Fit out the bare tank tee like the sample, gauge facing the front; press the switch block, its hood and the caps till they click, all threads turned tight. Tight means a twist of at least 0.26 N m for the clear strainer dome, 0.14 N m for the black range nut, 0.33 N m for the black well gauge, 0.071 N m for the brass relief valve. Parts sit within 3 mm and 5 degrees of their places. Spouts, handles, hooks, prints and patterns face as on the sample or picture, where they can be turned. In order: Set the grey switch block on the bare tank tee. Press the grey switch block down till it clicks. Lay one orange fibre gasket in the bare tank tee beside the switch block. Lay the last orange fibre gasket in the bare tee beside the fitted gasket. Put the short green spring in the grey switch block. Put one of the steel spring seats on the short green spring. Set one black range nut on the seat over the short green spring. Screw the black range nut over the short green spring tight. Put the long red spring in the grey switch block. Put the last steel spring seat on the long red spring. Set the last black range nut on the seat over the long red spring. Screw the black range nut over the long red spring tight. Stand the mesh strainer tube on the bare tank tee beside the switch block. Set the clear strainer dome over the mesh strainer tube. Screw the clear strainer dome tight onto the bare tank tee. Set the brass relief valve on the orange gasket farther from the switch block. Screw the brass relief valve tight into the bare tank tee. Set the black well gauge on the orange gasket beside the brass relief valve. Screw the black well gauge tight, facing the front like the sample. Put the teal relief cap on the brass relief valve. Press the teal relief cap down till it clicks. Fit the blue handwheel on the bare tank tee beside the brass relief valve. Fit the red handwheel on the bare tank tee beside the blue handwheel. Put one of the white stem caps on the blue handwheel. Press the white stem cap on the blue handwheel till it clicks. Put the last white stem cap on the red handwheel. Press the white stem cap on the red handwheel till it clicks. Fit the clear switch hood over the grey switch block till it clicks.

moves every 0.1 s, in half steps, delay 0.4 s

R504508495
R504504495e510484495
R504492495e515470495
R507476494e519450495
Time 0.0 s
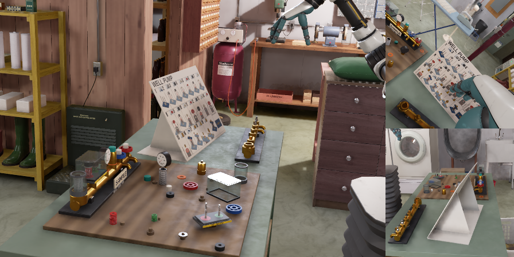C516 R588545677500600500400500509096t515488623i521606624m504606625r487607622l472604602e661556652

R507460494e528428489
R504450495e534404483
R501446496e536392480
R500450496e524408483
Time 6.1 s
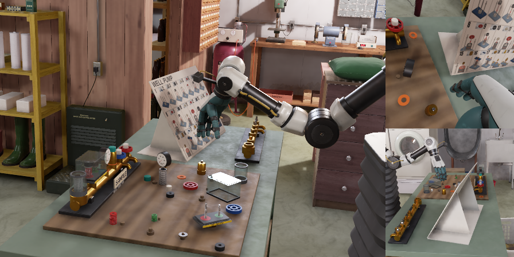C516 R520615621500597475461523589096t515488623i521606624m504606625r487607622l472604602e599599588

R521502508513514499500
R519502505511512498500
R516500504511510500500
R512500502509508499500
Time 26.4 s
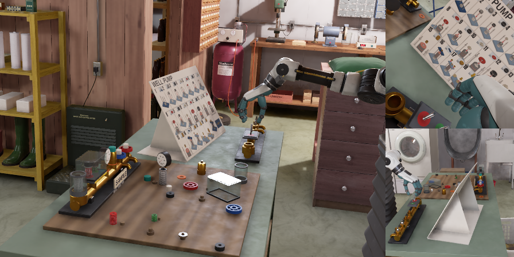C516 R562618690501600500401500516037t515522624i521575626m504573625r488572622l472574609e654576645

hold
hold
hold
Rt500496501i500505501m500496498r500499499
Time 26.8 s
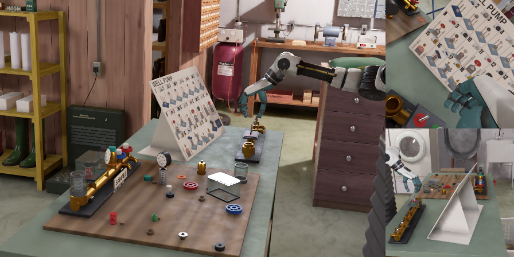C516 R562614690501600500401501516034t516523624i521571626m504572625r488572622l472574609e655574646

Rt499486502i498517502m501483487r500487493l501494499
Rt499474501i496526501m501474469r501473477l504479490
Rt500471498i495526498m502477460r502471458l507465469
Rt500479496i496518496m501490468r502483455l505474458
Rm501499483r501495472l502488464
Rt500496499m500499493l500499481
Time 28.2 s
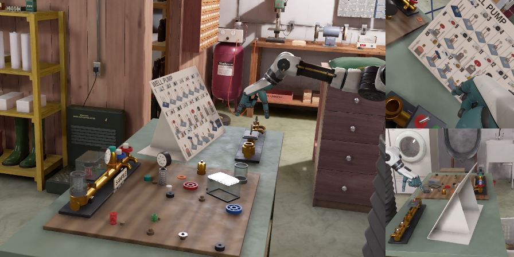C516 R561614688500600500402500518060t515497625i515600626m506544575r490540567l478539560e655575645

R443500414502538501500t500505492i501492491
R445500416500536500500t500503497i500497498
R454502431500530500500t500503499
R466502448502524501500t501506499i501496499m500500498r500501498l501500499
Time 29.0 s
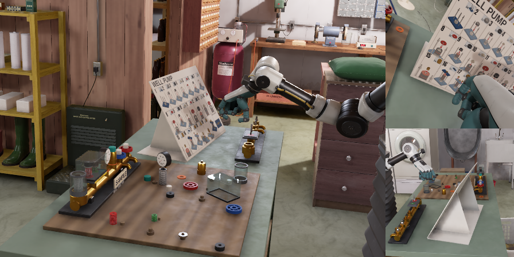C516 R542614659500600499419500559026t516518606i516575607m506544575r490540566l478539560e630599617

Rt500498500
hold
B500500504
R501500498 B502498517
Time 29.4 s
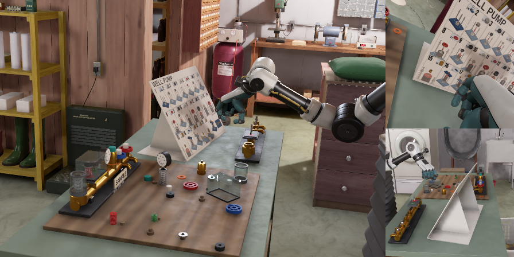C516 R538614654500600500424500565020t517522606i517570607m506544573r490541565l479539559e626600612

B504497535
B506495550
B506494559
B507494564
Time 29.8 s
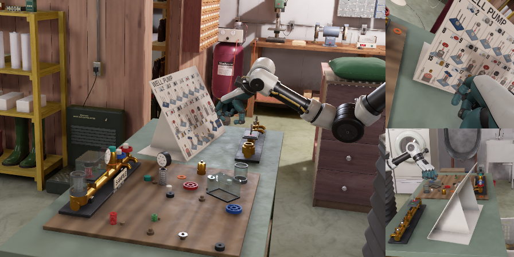C516 R538614653500600500424500565023t517520606i517573608m506544574r490540566l479539560e626600612

B507495561
B506495553
B504496539
B502498521
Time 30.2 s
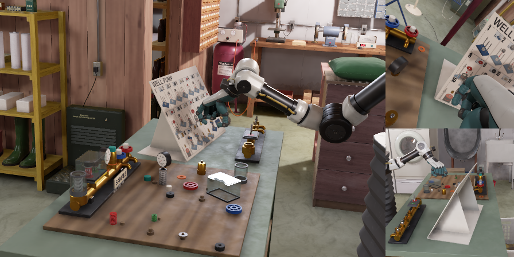C516 R520614638500600500416500554023t517520606i517573608m506544574r490540566l479539560e612600609

hold
hold
hold
hold
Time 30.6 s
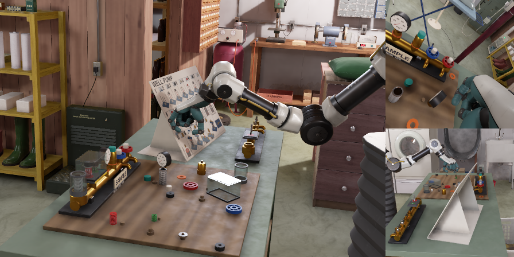C516 R501614616500600500408500540023t517520606i517573608m506544574r490540566l479539560e597600602

hold
hold
hold
hold
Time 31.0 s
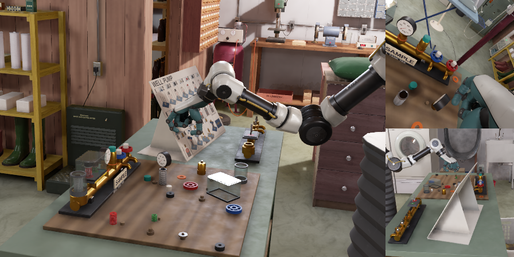C516 R501614614500600500408500539023t517520606i517573608m506544574r490540566l479539560e597600602

R500524500
R499550502
R500580500
R500592500
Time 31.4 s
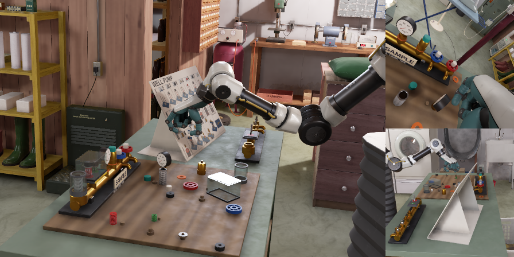C516 R500614614500600500408500539023t517520606i517573608m506544574r490540566l479539560e597600602

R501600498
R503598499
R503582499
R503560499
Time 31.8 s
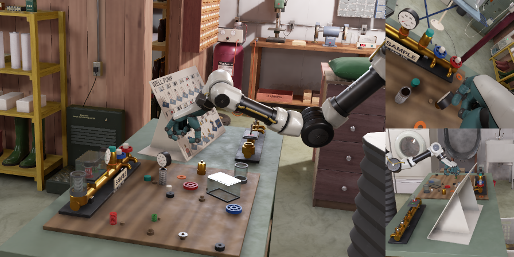C516 R500621615500600500408500539023t517520606i517573608m506544574r490540566l479539560e599602601

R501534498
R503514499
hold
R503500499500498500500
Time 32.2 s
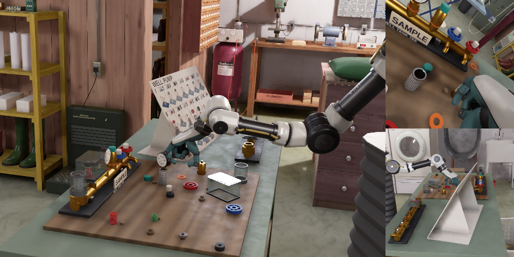C516 R500642615500600500408500539023t517520606i517573608m506544574r490540566l479539560e602605597

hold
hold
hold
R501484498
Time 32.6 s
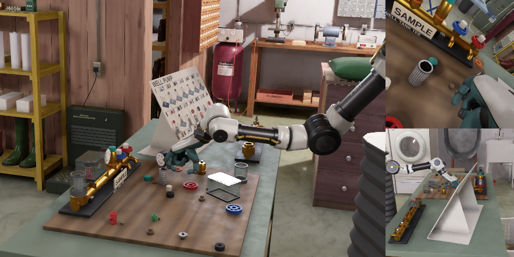C516 R500646615500600500408500539023t517520606i517573608m506544574r490540566l479539560e602606597

R501468498
R501446498
R503434499500502500500
R503428499500506500500
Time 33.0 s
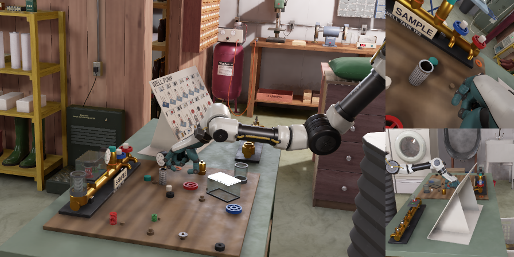C516 R500646615500600500408500538023t517520606i517573608m506544574r490540566l479539560e602606597

R503434499500512500500
R503452499500522500500
R504470500500530500500
R507482498500534500500
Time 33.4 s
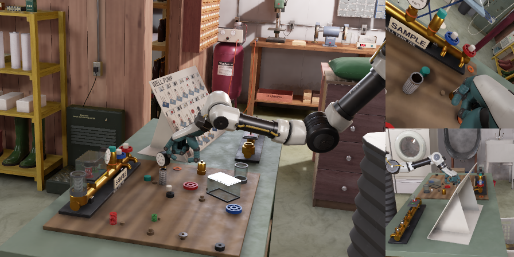C516 R500635615500600500408500539023t517520606i517573608m506544574r490540566l479539560e601604598

R507484498502534501500
R509490499502528501500
R508492501500522500500
R506496500500512500500
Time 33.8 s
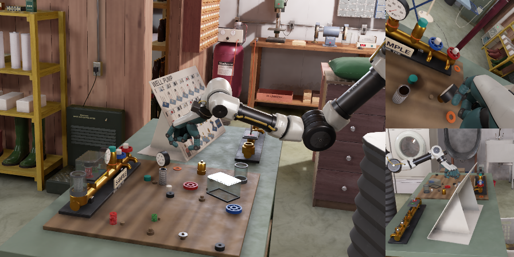C516 R500626615500600500415500553023t517520606i517573608m506544574r490540566l479539560e598603597

hold
hold
hold
B500493500
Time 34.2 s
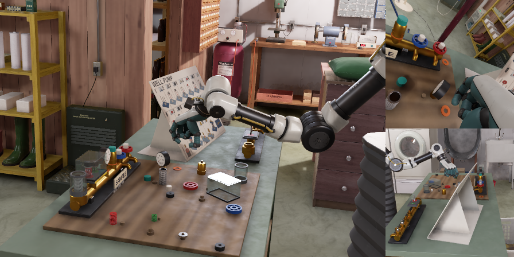C516 R501624615499600500426499567023t517520606i517573608m506544574r490540566l479539560e597603594

B501481501
B502470502
R498506510 B503464502
B503464502
B502471502
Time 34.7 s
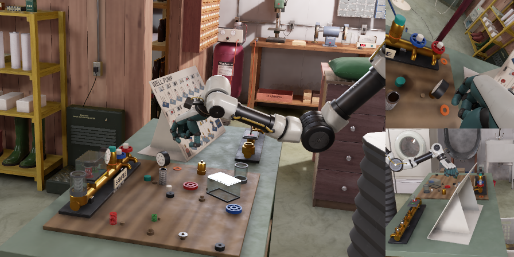C516 R501623615500600500427499568023t517520606i517573608m506544574r490540566l479539560e596603594

B501483501
hold
hold
hold
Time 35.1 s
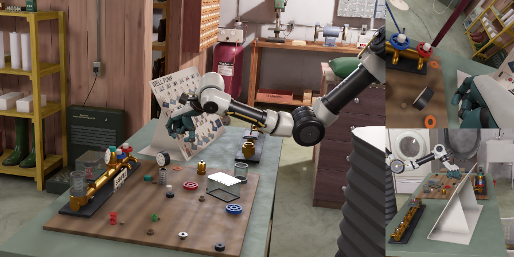C516 R497624628500600500427499568023t517520606i517573608m506544574r490540566l479539560e592602608

hold
hold
hold
hold
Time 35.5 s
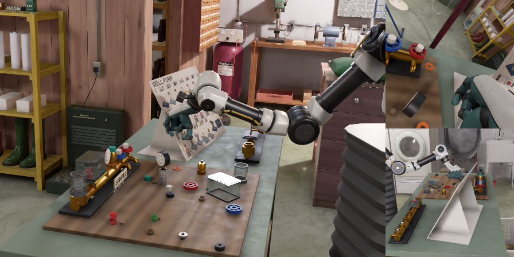C516 R495624633500600500426500568023t517520606i517573608m506544574r490540566l479539560e591603611

hold
hold
hold
hold
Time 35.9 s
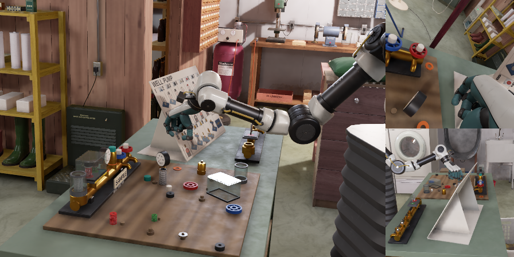C516 R496624633500600500426500568023t517520606i517573608m506544574r490540566l479539560e591602612

R502526501
R502554501
R504584501
R504590501
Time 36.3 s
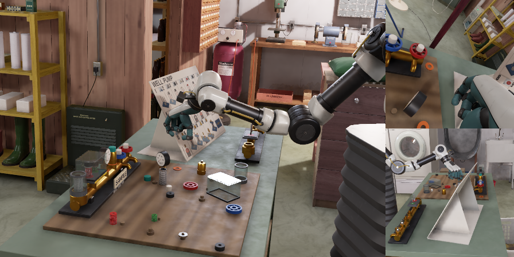C516 R496623632500600500426499568023t517520606i517573608m506544574r490540566l479539560e591603611

R504584500500498500500
R503564499
R503536499
R503514499
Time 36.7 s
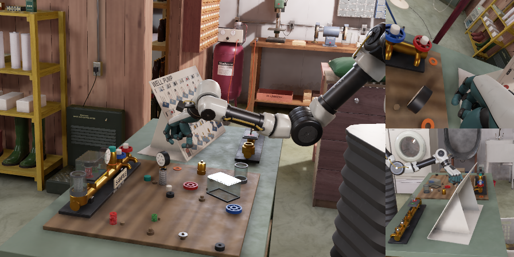C516 R496630633500600500426500568023t517520606i517573608m506544574r490540566l479539560e593604611

hold
hold
R501510498
R500522500500502500500
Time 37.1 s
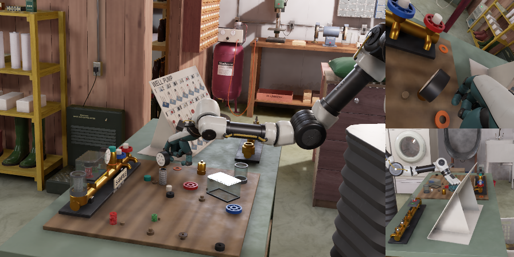C516 R496646633500600500426500567023t517520606i517573608m506544574r490540566l479539560e595606609

R500526500
R502522501
R503512499
R503506499
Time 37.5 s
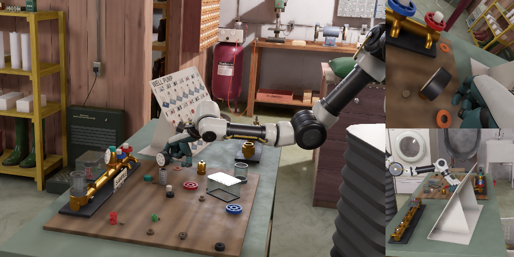C516 R496647633500600500426500567023t517520606i517573608m506544574r490540566l479539560e595606609

hold
hold
Rt500505500i500495500
hold
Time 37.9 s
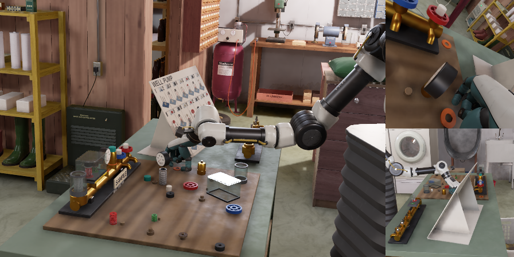C516 R496651633500600500426500568023t517520606i517573607m506544574r490540566l479539560e595606609

hold
R503504497t500503500i500496501
Ri500496501
Rt501502500i501496500
Rt501503500i501495500
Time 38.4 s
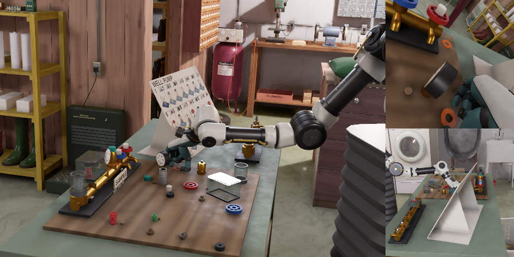C516 R496651634500600500426500568018t517524606i517569607m506544574r490540566l479539560e595606609

Rt501503500i501495500
Rt500499500i499500500
Rt500502499i500498499m500500498r500500499l500500498
Rt500503498i500497498m500500497r500500497
